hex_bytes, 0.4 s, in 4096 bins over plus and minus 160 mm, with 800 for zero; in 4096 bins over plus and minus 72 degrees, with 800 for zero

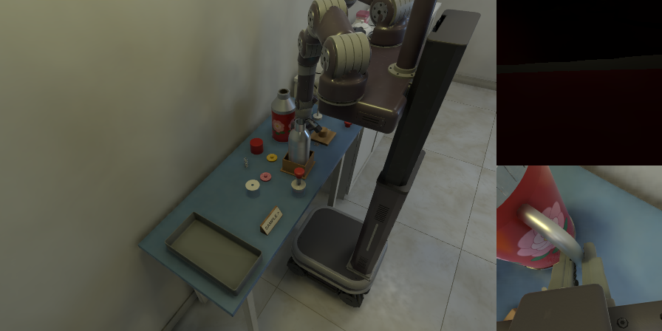R 156 885 1243, -70 71 -12, -17 0 99, 11. L 174 942 1068, 0 100 0, 89 0 46, 46. Base. Camera 982, -6 71 70, 100 8 0

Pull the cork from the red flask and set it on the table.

800800800800800800FFF8037FE851800800800355800800800
